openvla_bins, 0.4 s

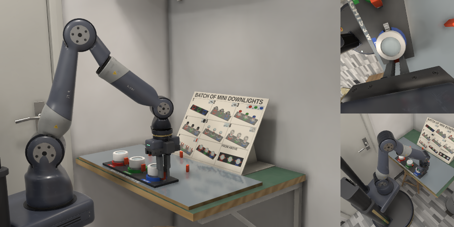R -22 200 1327, 3 99 16, 80 -12 59, 14. Base. Camera 453, -3 -99 -16

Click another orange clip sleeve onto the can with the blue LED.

128 125 128 128 128 129 1 128 128 128
